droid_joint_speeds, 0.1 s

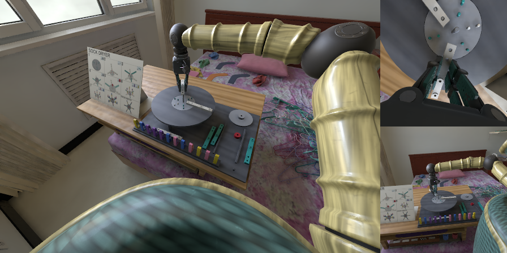R joints 111 -3 80 80 113 84 -126, 680 301 136, 0 0 -100, -42 91 0, 17. Torso joints 478. Camera 122 29 523, 60 25 -76, 38 -93 0

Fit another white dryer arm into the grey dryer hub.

[-0.01, 0.00, -0.01, -0.02, -0.01, 0.00, -0.02, 1.00, 0.000]
